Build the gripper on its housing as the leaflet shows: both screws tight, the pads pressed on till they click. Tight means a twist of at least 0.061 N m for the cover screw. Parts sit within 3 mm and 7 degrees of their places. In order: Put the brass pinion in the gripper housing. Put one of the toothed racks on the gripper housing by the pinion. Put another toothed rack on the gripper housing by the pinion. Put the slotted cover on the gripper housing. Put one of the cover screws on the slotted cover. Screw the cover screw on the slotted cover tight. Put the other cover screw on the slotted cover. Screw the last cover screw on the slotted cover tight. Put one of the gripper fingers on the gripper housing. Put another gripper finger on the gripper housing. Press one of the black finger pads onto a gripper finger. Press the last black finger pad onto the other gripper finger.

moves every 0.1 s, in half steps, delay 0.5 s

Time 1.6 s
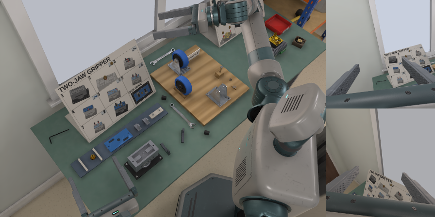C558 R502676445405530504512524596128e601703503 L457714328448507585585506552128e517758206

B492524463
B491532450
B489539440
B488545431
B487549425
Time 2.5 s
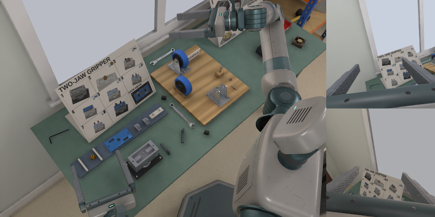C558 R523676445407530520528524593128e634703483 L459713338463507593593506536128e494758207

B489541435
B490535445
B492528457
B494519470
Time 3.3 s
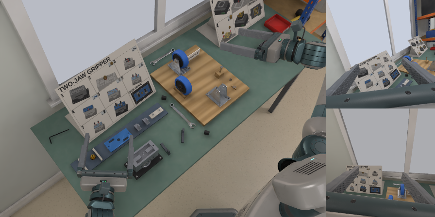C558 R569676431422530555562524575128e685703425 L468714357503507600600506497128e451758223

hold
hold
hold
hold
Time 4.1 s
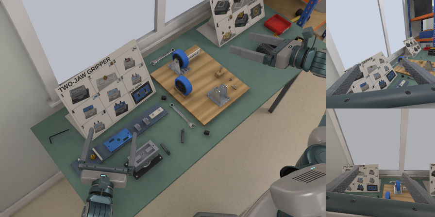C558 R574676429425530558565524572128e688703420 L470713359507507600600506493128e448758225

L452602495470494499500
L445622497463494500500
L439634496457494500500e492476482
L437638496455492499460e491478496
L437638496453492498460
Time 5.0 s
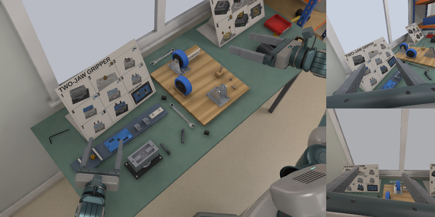C558 R573676429425530558565524572128e688703420 L460735359504529596600504495074e448754220

L440634495455492499500
L444626494460492498500
L452608495467494497500
L463584496475496498500
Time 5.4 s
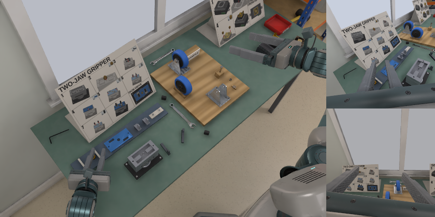C558 R573676429425530558565524572128e688703420 L450757359501551586600502498028e447754223

L476554496
hold
hold
hold
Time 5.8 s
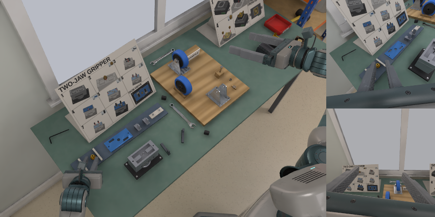C558 R573676429425530558565524572128e688703420 L440777359498569572600501502028e446755230

hold
hold
hold
hold
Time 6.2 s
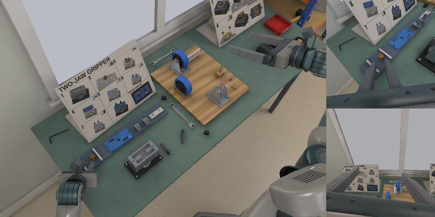C558 R573676429425530558565524572128e688703420 L436786359498575566600500503028e446756232

L502496496
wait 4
L502506512
L503514525
L504526543
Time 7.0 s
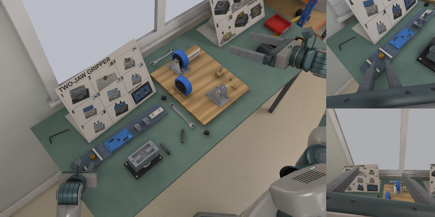C558 R574676429425530558565524572128e688703420 L436786358498575566600500503028e446756232

L505534556
L505540562500498500500
L505542562
L504538554
L502532542
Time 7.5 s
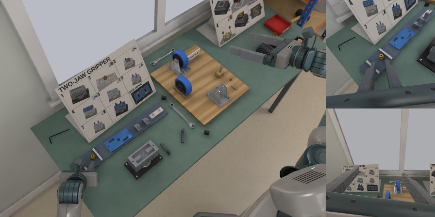C558 R574676429425530558565524572128e688703420 L436788361498575566600500503028e446758235

L500520526
hold
hold
hold
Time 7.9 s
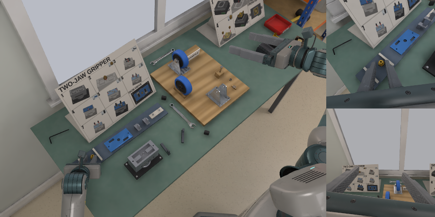C558 R573676429425530558565524572128e688703420 L437794371498576566600500504028e448763244

hold
L501498498500500500473
hold
hold
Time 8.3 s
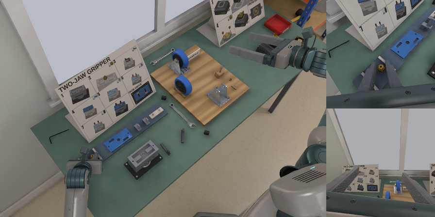C558 R574676429425530558565524572128e688703420 L437797374497575566600500504028e449764247

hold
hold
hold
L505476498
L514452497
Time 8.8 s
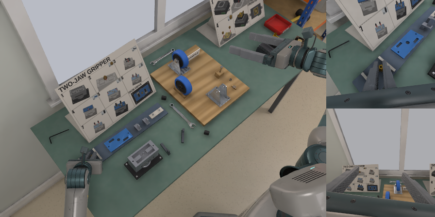C558 R574676429425530558565524572128e688703420 L437797374498575566600500504012e449764248

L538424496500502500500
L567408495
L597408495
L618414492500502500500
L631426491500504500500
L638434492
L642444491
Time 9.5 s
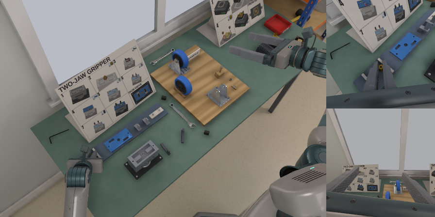C558 R573676429425530558565524572128e688703420 L440790374498575566600500504013e447762248

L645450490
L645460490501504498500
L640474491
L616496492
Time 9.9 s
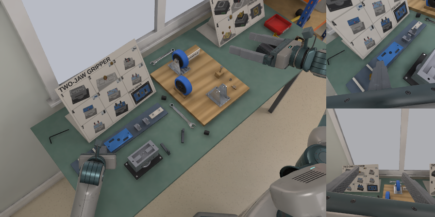C558 R574676429425530558565524572128e688703420 L457777374498575566600501503000e447760253

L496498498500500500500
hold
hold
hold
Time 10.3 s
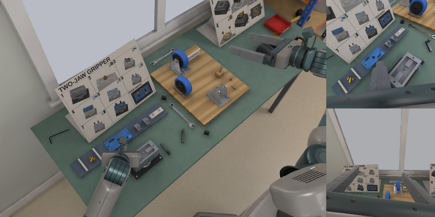C558 R574677429425530558565524572128e688703420 L479770373499575566600501501000e449763263

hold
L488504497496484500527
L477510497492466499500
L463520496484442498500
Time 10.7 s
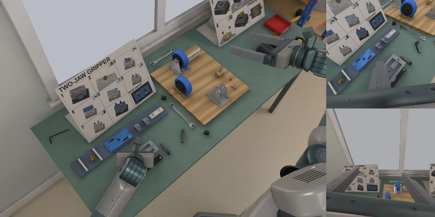C558 R574677429425530558565524572128e688703420 L483770373499575566600501501000e449763264

L450526495476422495500e505478582
L444530494471406490500e490442593
L440530493471394486500e477408597
L440530493473390482500e473392591
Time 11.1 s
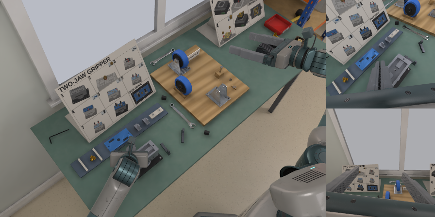C558 R574676429425530558565524572128e688703420 L481770372497576565600500504027e449763265

L441528491476388479500e476388583
L441526491479388476500e481388572
L444524490483386473500e483392558
L445524492486386471500e484396543
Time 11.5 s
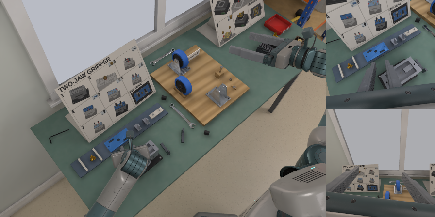C558 R574676429425530558565524572128e688703420 L474774372477583550590499543027e449757277

L447524491491386468500e485400531
L445524492498388467500e484414513
L447524493503388467500e488452497
L444526494509388467500e491488485
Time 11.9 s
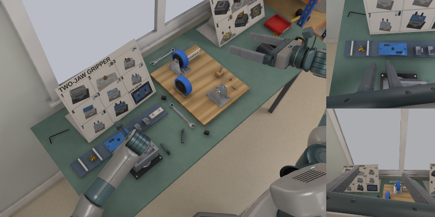C558 R574677429425530558565524572128e688703420 L465780372466592521552500586027e445740289

L446528495513388469500
L444530494519388471500
L443530496521388474500
L441530495524392478500
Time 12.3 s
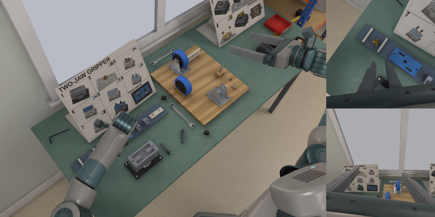C558 R574677429425530558565524572128e688703420 L457784371476597498494500600027e443727292

L443530496525398482500
L448526496522414488500e496546446
L458520496518434492500
L471512497512458496500
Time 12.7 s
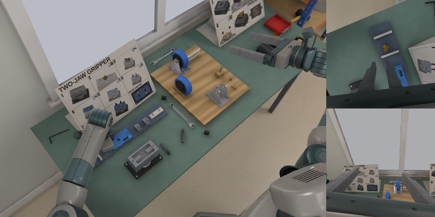C558 R574677429425530558565524572128e688703420 L448788370495600496439500579027e441730287

hold
hold
hold
hold
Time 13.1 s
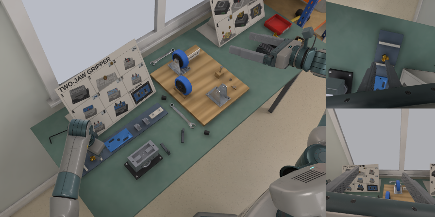C558 R574676429425530558565524572128e688703420 L440793370504600509407500538027e440736279

hold
hold
hold
hold
